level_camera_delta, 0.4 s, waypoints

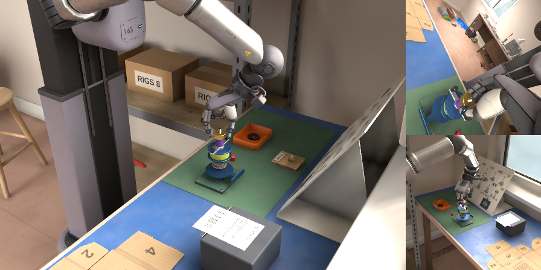R 32 519 893, 0 100 0, -97 0 25, 25, tips 13 20 105, 20 57 106, 5 58 106, -8 33 55. Base. Camera 652, -1 51 86, 100 1 0

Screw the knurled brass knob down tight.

R500500500500520500483t501517495i499492498m500491496r500500497
